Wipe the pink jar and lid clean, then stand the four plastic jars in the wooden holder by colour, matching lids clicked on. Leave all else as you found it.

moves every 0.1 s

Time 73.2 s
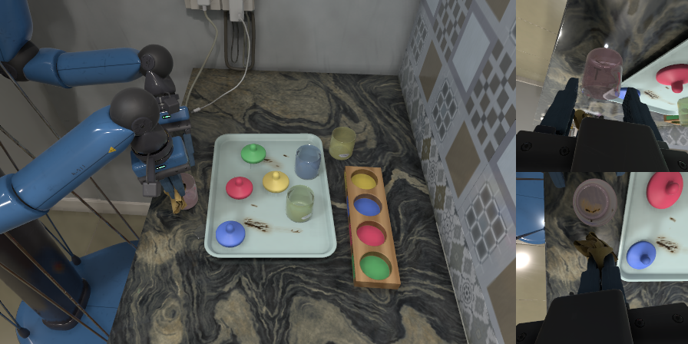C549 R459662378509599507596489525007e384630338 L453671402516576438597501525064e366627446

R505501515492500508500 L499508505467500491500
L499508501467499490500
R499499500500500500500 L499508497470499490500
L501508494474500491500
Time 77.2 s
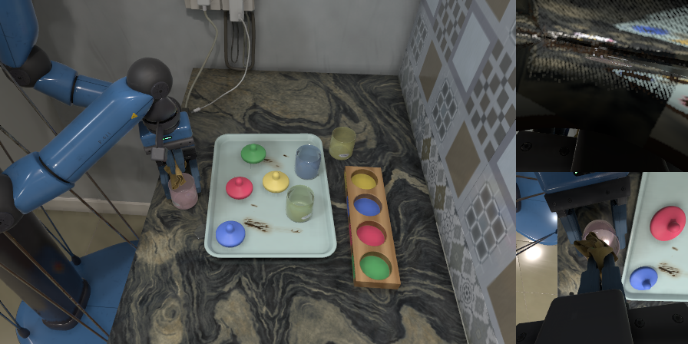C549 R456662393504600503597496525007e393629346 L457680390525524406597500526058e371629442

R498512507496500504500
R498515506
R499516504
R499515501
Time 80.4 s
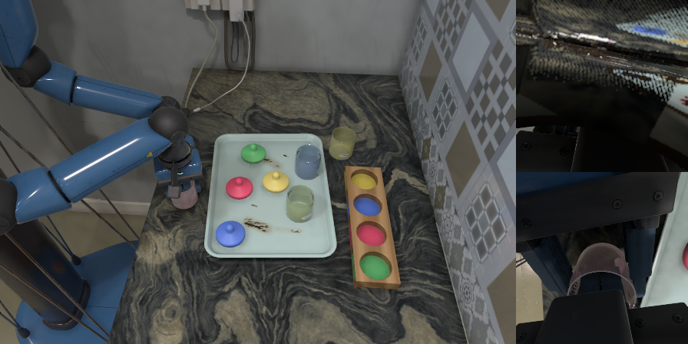C549 R456687394496600506597502526007e392629344 L457680390525525406597500526058e371629442

R493503493491500505500
R496502491489500502500
R501502492490499497500
R505502493493499492500
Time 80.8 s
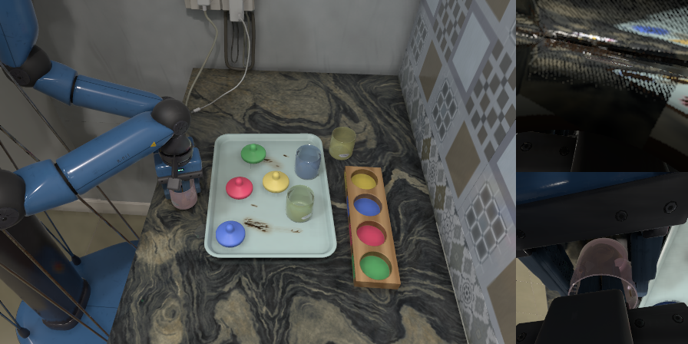C549 R456687392498600493597504526007e394628347 L457680390525524406597500526058e371629442

R507502497500500490500
R507502502506500492500
R504502505509500496500
R502502508510500499500
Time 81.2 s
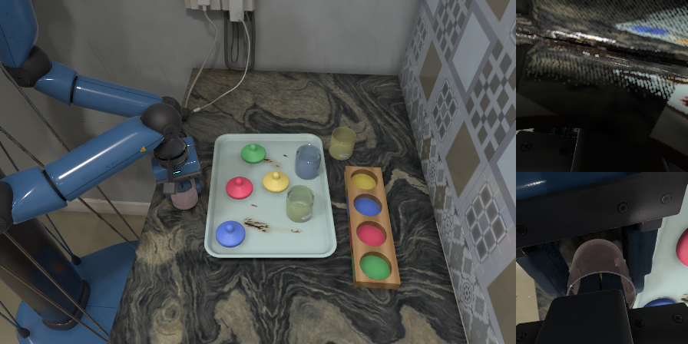C549 R458687393507600502596493525007e390629344 L457680390525524406597500526058e371629442

R497503508509500504500
R493502506506499509500
R491502501500499510500
R492503497494500509500
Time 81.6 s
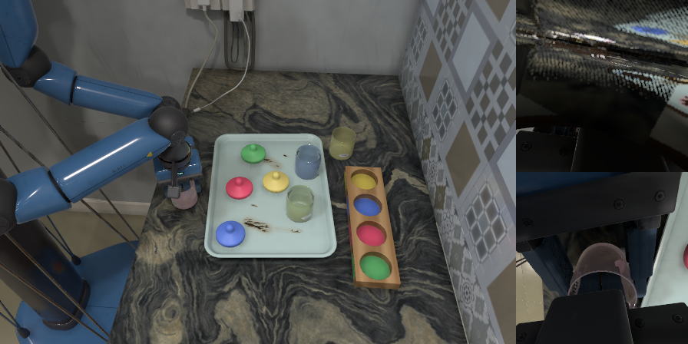C549 R455687394496600506597503526007e392629344 L457680390525524406597500526058e371629442

R494503493491500505500
R497502491490499501500
R502502492491499495500
R506502493493500491500
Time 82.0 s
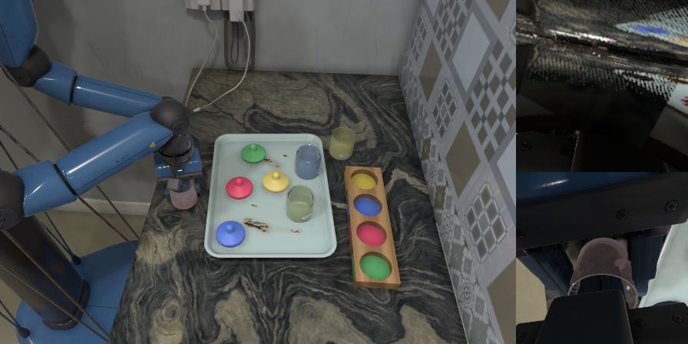C549 R456687392499600493597503526007e394628347 L456680390525524406597500526058e371629442

R507502497499500491500
R506502503506500492500
R504502506510500496500
R501502508511500500500
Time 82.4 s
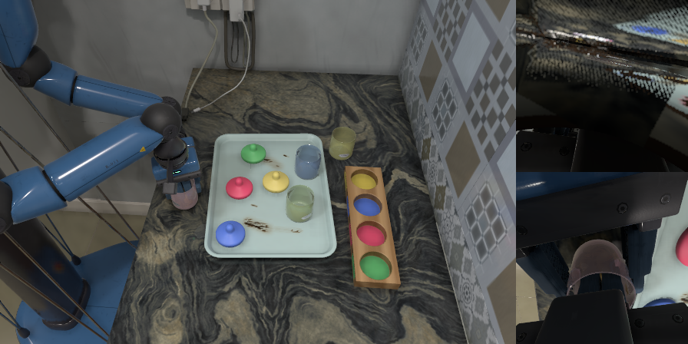C549 R458687393507600502596493525007e390629344 L457680390525524406597500526058e371629442

R497502507509499505500
R493502506506499509500
R491502501499500510500
R492503496493500509500
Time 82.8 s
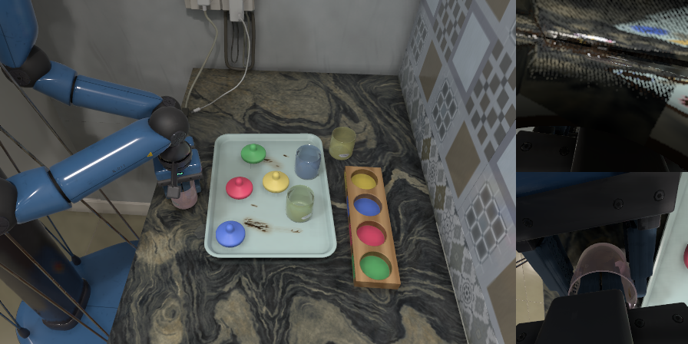C549 R455687394496600506597503525007e392629344 L457680390525524406597500526058e371629442

R495503493490499505500
R498502492490499500500
R502502492491500494500
R506502493494500491500
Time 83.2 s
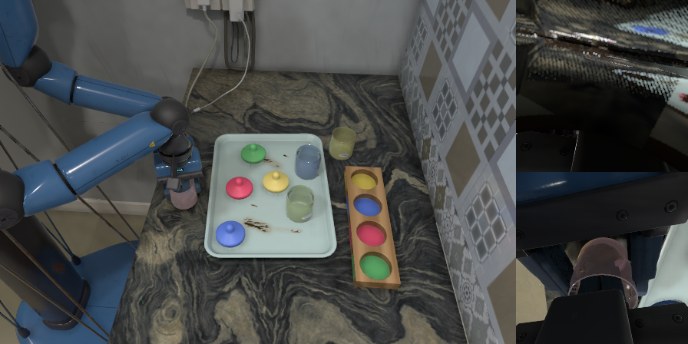C549 R456687392499600493597503526007e394628347 L457680390525524406597500526058e371629442

R507502498500500491500
R506502503506500493500
R503502506510499496500
R501502508511499500500
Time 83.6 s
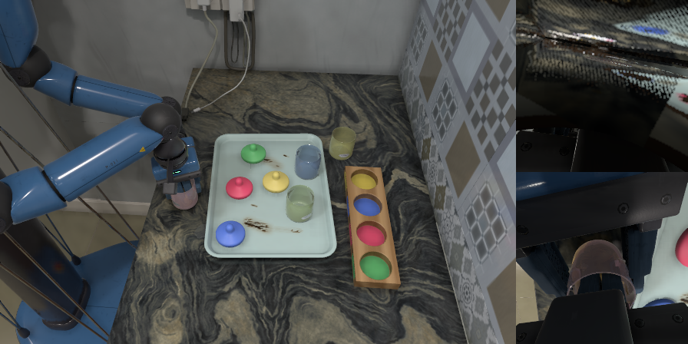C549 R457687393507600503596492526007e390629344 L457680390525524406597500526058e371629442

R496502507509500506500
R492502505506500510500
R491502501499500510500
R492503496493499508500
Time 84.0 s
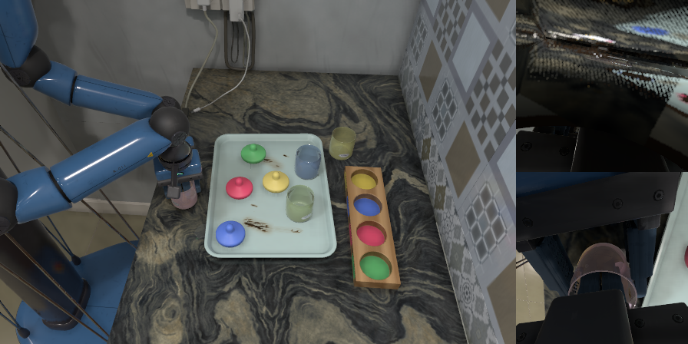C549 R455687394495600506597503525007e392629344 L456680390525524406597500526058e371629442

R495503493490499504500
R498502491490500500500
R499502493493500499500
hold
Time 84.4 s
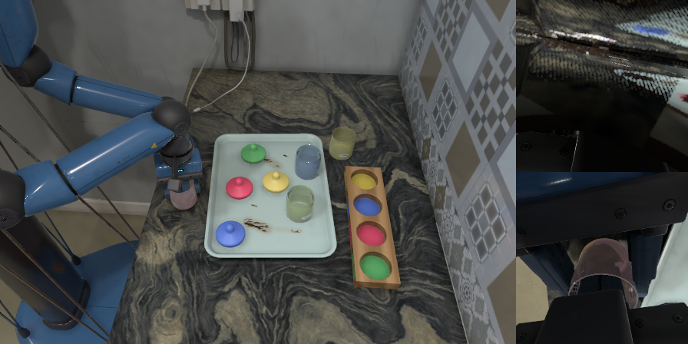C549 R455687392495600495597506525007e394628347 L456680390525524406597500526058e371629442

hold
hold
hold
hold
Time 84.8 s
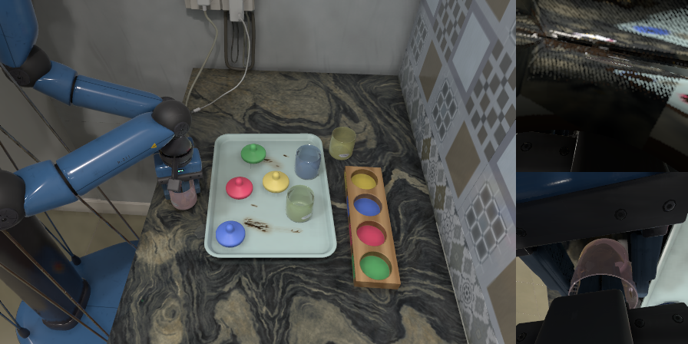C549 R455688392495600495596506525007e394628347 L456680390525524406597500526058e371629442

hold
hold
R498491497499484502500
R498481497499467504500
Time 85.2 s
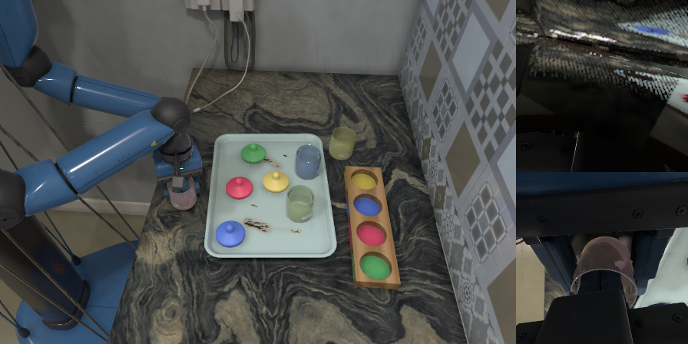C549 R455685392494600494591508541006e394628347 L456680390525524406597501525058e371629442

R499477497501459503495
R499479498502459502500
R499495498501474501500
R499513498499490501500
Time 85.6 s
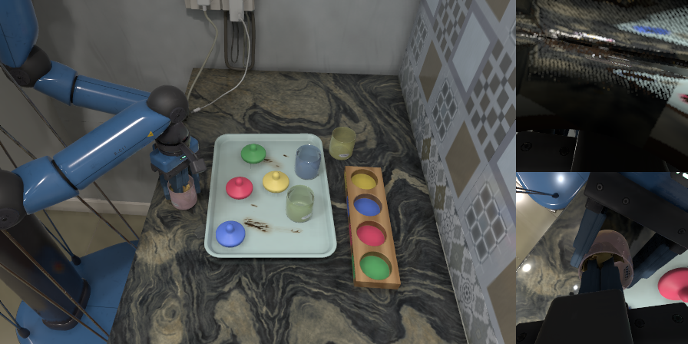C549 R455680392495600494562508578005e394628347 L456680390525524406597500526058e371629442

R499522498498498502500
R499520498499502501500
R499504499500505500500
R498487499500507500500
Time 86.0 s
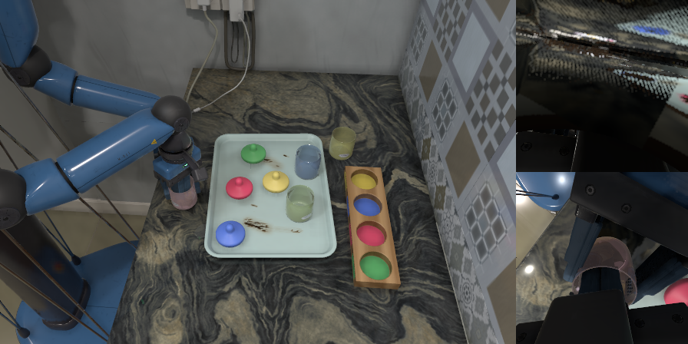C549 R455684392494600493565509575005e395628347 L456680390525524406597500526058e371629442

R498478498500509500500
R498480499500510500500
R498497499499509501500
R499514499499508501500
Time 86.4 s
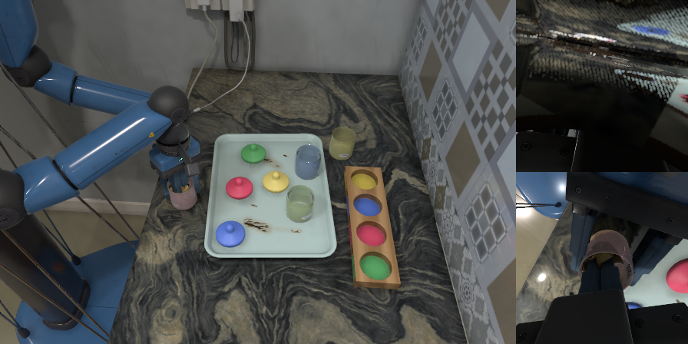C549 R455680392494600494575508565005e395628347 L456680390525524406597500525058e371629442

R499521499499508501500
R499520499499506501500
R499504499500503501500
R499487499500501500500
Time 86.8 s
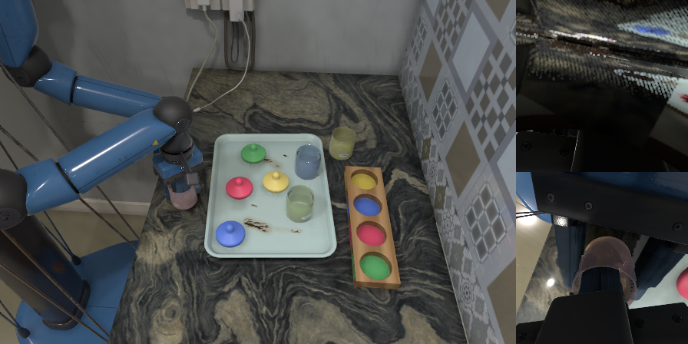C549 R455684392493600495580509560005e395628347 L456680390525524406597500526058e371629442

R499479499500499499500
R499480498500496500500
R499496498499494501500
R499514498499492501500
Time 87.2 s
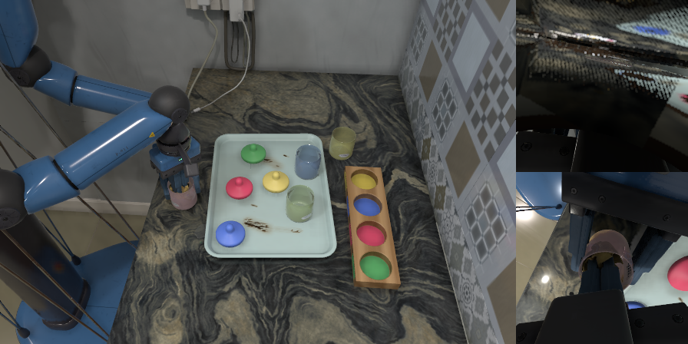C549 R455680392494600494575509565005e395628347 L456680390525524406597500526058e371629442

R499522498499491501500
R499522498499491501500
R499514498499494501500
hold
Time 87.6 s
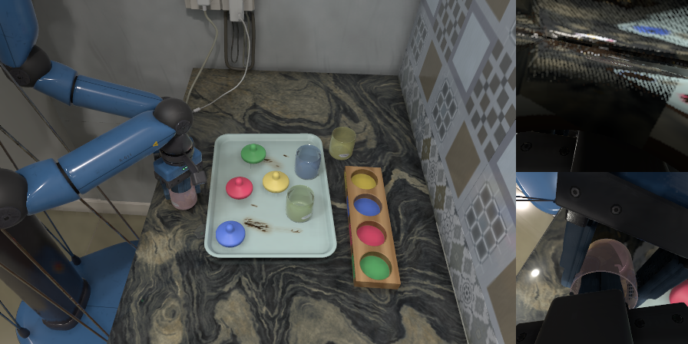C549 R455687392493600493568510572005e395628348 L456680390525524406597500526058e371629442

hold
R502491497498503496500
R504480497497506492500
R505475498499505491500
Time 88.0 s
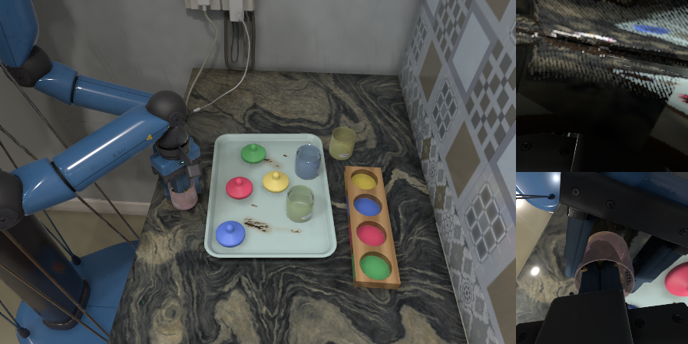C549 R456681391501600492573505569005e393628347 L457680390525524406597500526058e371629442

R506478499501502492500
R504496499501500495500
R502515499
R501523499499501499500
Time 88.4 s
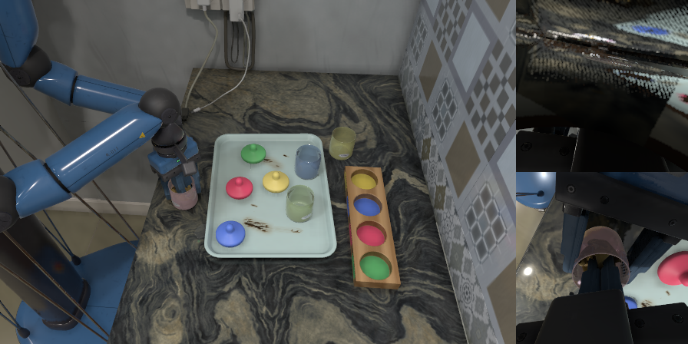C549 R457682392506600493573500568005e392629346 L457680390525524406597500526058e371629442

R501520498499502499500
R500503498500505499500
R500486498500507500500
R500478498500508501500
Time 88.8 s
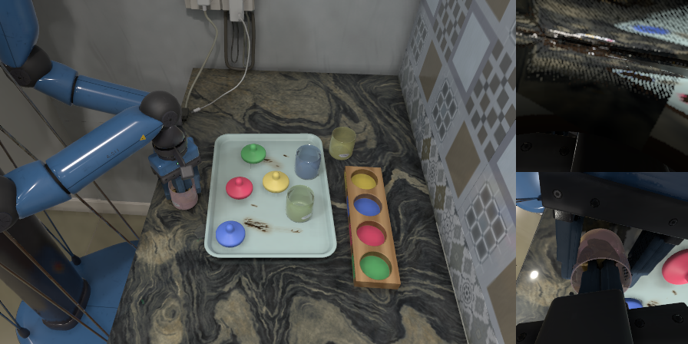C549 R457681391506600493579500562005e391629346 L457680390525524406597500526058e371629442

R500479498500510501500
R500496498499510500500
R500514498499509499500
R499522498499508499500
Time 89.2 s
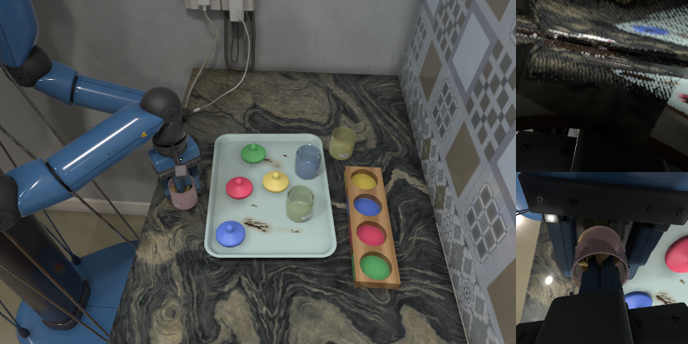C549 R457682391505600492587499550005e392629346 L457680390525524406597500526058e371629442

R499521498499506500500
R500504498499503500500
R500486499500501500500
R500478499500499500500
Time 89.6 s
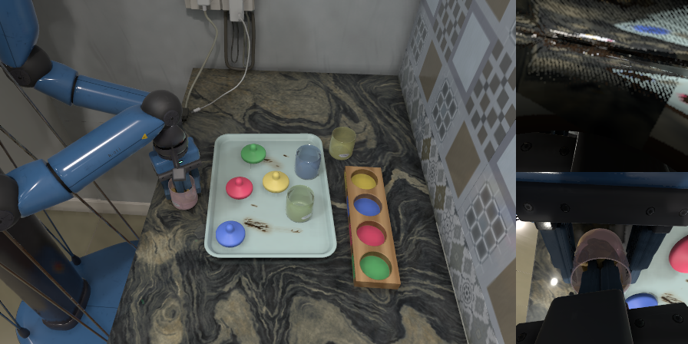C549 R457681391505600492588499547005e392629346 L457680390525524406597500526058e371629442

R500479498500496501500
R500496498500494501500
R500514499499493500500
R500523499498491499500
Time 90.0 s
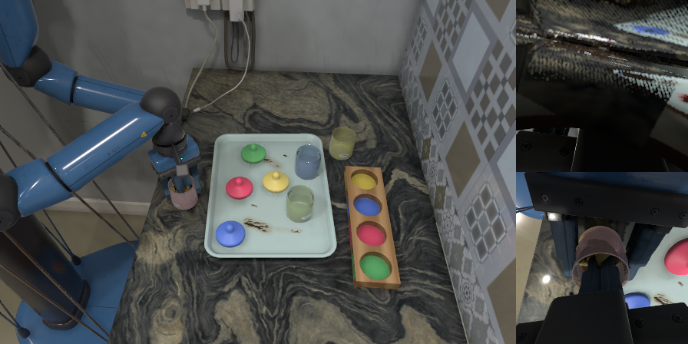C549 R457682391505600492583500556005e392629346 L457680390525524406597500526058e371629442

R501521499499490499500
R501504499500491500500
R500486499500492500500
R500477499500493500500
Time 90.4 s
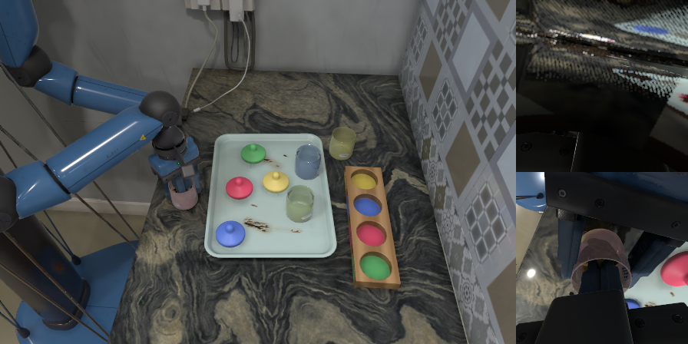C549 R457681392507600493575499566005e391629345 L457680390525524406597500526058e371629442

R501477499500495501500
R501486498
R501495498
hold
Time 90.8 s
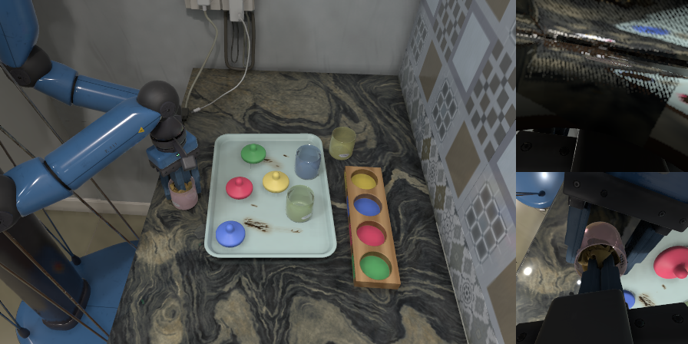C549 R457676392506600494573500568005e392629346 L457680390525524406597500526058e371629442

hold
R500510499499502499500
R500521498499503499500
R500525498499501499500
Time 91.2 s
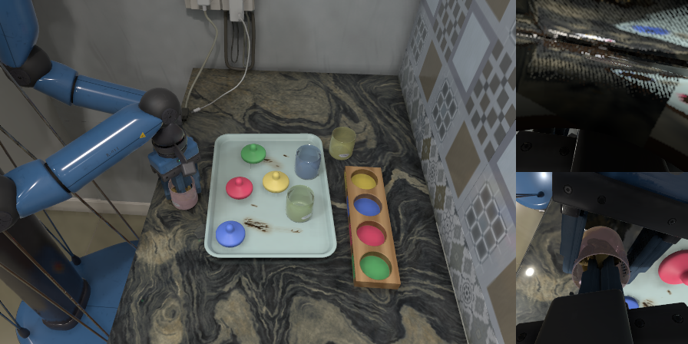C549 R457682392507600493575500567005e392629346 L457680390525524406597500526058e371629442

R500521499499499499500
R500504499499498499500
R501485499500498500500
R501476498501500501500
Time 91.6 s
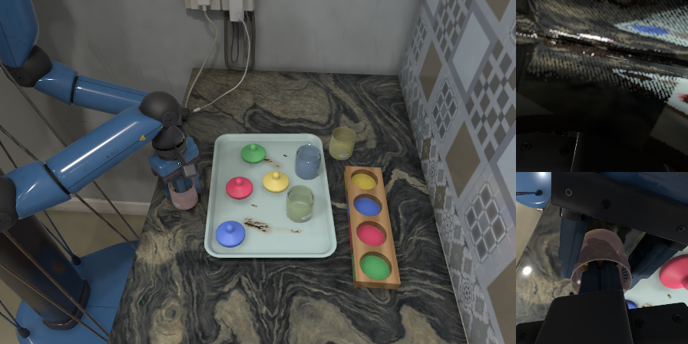C549 R457681392507600493573500568005e391629345 L457680390525524406597500526058e371629442

R500478498500503501500
R500496498499505500500
R500515498499507499500
R500524498498508499500
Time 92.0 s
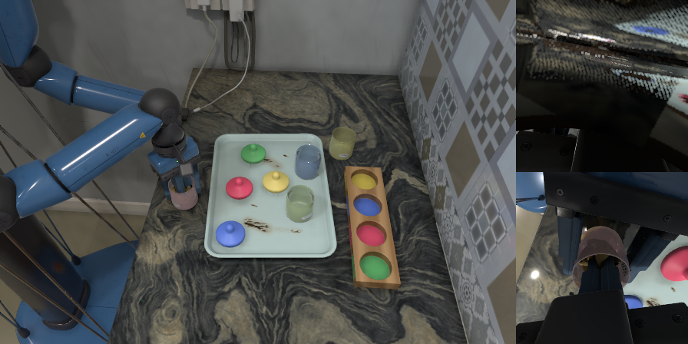C549 R457682391506599492579500561005e392629346 L457680390525524406597500526058e371629442

R500521498498509499500
R500504498500510500500
R499485498501509500500
R499476498500507500500
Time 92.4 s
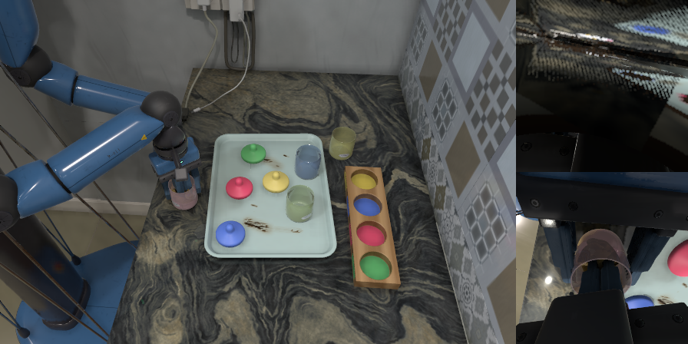C549 R457681391506600492586499550005e392629346 L457680390525524406597500526058e371629442

R499478498500506501500
R500496498499504501500
R500515498
R500524499498499499500
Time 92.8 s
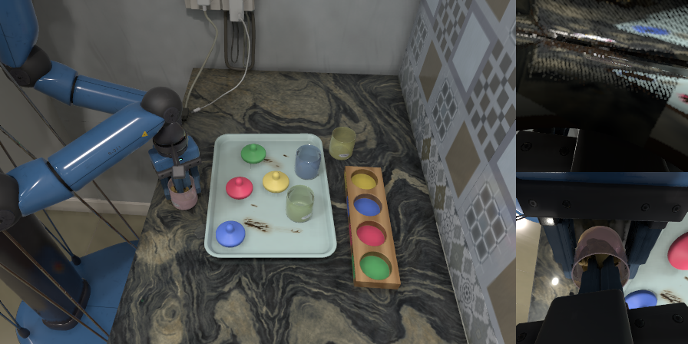C549 R457682391505600491588500547005e392628346 L457680390525524406597500526058e371629442

R500522499499496499500
R500504498500494500500
R500485498500492500500
R501477499500491500500
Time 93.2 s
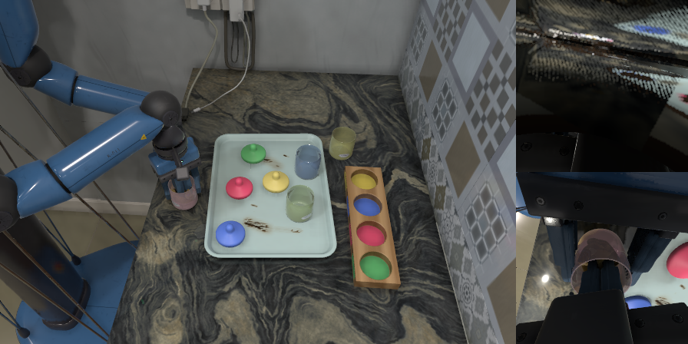C549 R457681391506599492583499556005e392629346 L457680390525524406597500526058e371629442

R501479499500491501500
R501496499500491500500
R501514499499491499500
R500523499498493499500
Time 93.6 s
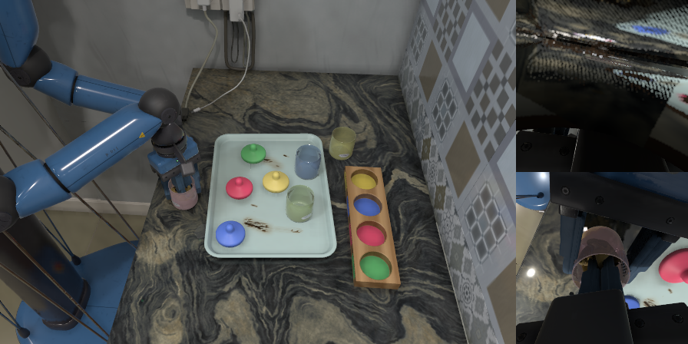C549 R457682392507599493575500566005e391629346 L457680390525524406597500526058e371629442

R500523499499498499500
R500515500503511501500
R499506501505525502500
R499502500503531499500
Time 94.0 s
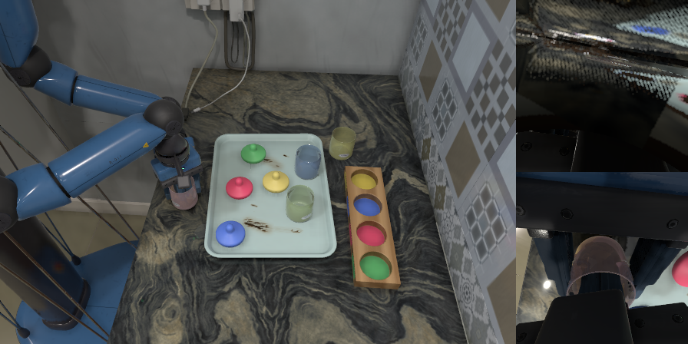C549 R457687392505600495588498547005e392629345 L457680390525524406597500526058e371629442

R501502499501530496500
R502502502504518496500
R503503506508506498500
R499503507509501502500
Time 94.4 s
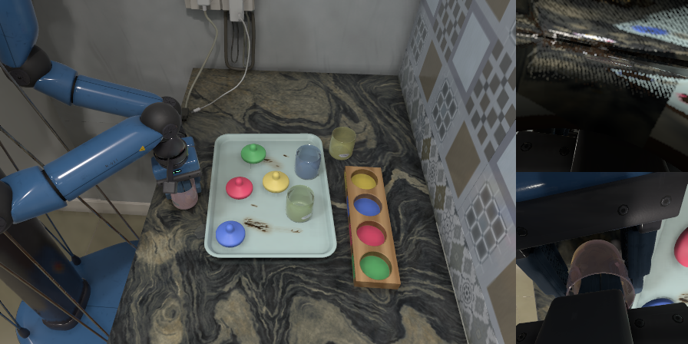C549 R458687393508600501596492526005e390629344 L457680390525524406597500526058e371629442

R495502506508500506500
R493502503504500509500
R492502501500500510500
R492502497495500509500
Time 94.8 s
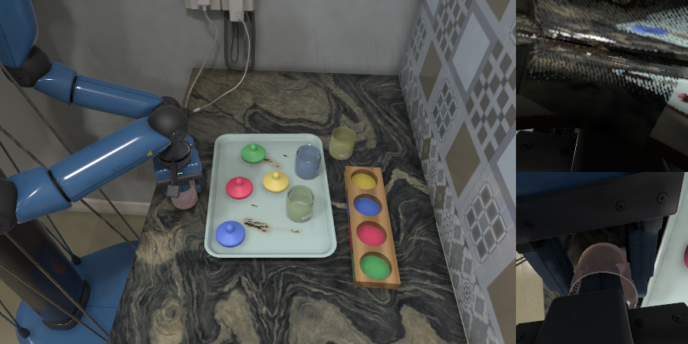C549 R455687394496600505597503526005e392629345 L457680390525524406597500526058e371629442

R494502494492500506500
R498502493492500500500
R503502493493500495500
R506502495495499492500
